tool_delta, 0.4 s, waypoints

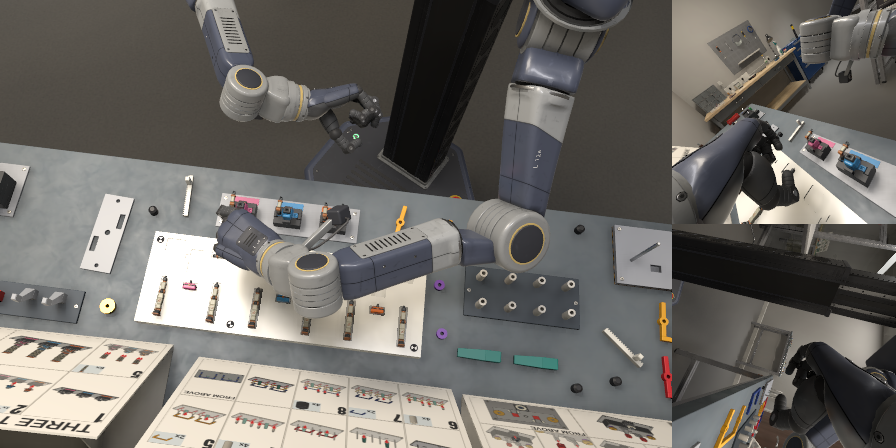R 84 913 509, 70 47 -53, 62 -4 78, 19, tips 16 23 107, 17 71 108, 6 44 74, -10 40 66, -21 39 60. L -122 908 323, -16 96 24, 79 27 -55, 19, tips 17 -23 106, 17 -71 107, 6 -44 74, -10 -40 66, -21 -39 59. Base. Camera 1006, 2 93 36, 100 -2 0

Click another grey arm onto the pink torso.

R500500500500500500501t500500500i500500500m500500499r500501499l500500500 L470483530490526459501t501500500i500501500m500500500r500500500l500500500 B500500500
